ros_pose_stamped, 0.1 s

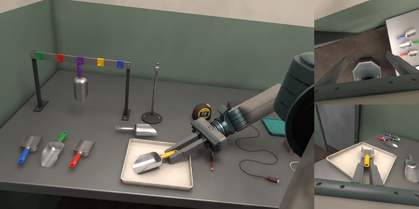R 288 -478 25, 75 58 -32, 61 -79 0, 15. L 687 -92 318, 0 0 -100, 0 -100 0, 128. Camera 271 155 543, 11 -87 -48, -98 -18 10
right_pose: {position: {x: 0.2879, y: -0.4776, z: 0.0252}, orientation: {x: -0.769, y: -0.264, z: -0.551, w: 0.189}}
right_gripper: {position: 0.0152}
left_pose: {position: {x: 0.6869, y: -0.0917, z: 0.3178}, orientation: {x: -1.000, y: 0.000, z: 0.001, w: 0.001}}
left_gripper: {position: 0.1280}

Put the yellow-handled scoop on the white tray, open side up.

right_pose: {position: {x: 0.2874, y: -0.4769, z: 0.0252}, orientation: {x: -0.770, y: -0.264, z: -0.549, w: 0.189}}
right_gripper: {position: 0.0002}
